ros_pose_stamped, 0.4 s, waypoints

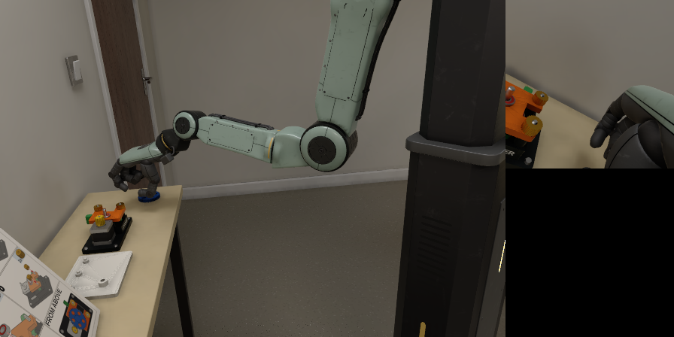R 613 254 894, 25 15 -96, 80 53 29, 16, tips 22 32 129, 23 81 131, 8 52 89, -13 48 80. Base. Camera -307 644 1313, 69 -62 -36, -68 -73 -6
pose: {position: {x: 0.6131, y: 0.2540, z: 0.8935}, orientation: {x: 0.470, y: 0.870, z: 0.125, w: 0.076}}
gripper: {position: 0.0155}
thumb: {thumb_x: 0.0225, thumb_y: 0.0317, thumb_z: 0.1288}
index: {index_x: 0.0230, index_y: 0.0807, index_z: 0.1308}
middle: {middle_x: 0.0082, middle_y: 0.0520, middle_z: 0.0890}
ring: {ring_x: -0.0134, ring_y: 0.0480, ring_z: 0.0800}
base: {forward: 0.0000, left: 0.0000, turn_left: 0.000}

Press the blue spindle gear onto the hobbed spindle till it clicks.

pose: {position: {x: 0.6604, y: 0.1890, z: 0.8649}, orientation: {x: 0.471, y: 0.882, z: 0.015, w: 0.004}}
thumb: {thumb_x: 0.0225, thumb_y: 0.0314, thumb_z: 0.1289}
index: {index_x: 0.0229, index_y: 0.0805, index_z: 0.1308}
middle: {middle_x: 0.0082, middle_y: 0.0520, middle_z: 0.0891}
ring: {ring_x: -0.0134, ring_y: 0.0480, ring_z: 0.0797}
base: {forward: -0.0001, left: 0.0000, turn_left: 0.000}
